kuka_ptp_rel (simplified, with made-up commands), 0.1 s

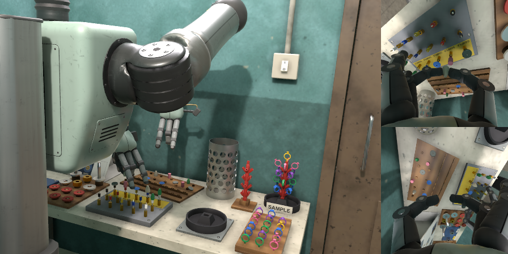R joints 116 8 -122 88 -65 32 -29, 534 -42 173, -10 -3 -99, -95 -29 11, 19, tips 0 -19 129, 23 102 129, 0 17 130, -23 102 129. L joints 98 23 -106 127 -68 -9 71, 388 34 94, 8 -14 -99, 52 85 -8, 8, tips 0 15 128, 23 -78 145, 0 -10 130, -23 -78 145. Torso joints 725. Base. Camera -531 -540 500, 91 36 -22, 38 -92 5

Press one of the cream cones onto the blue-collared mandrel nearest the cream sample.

R: PTP_REL {A1 -2.30, A2 -1.63, A3 -3.25, A4 -2.98, A5 2.69, A6 -0.84, A7 -7.62}
R: GRIP(18.6)
L: PTP_REL {A1 -1.36, A2 -3.76, A3 -0.08, A4 -1.33, A5 0.02, A6 -1.21, A7 2.54}
L: GRIP(0.0)
SET_torso({t1 5.2})
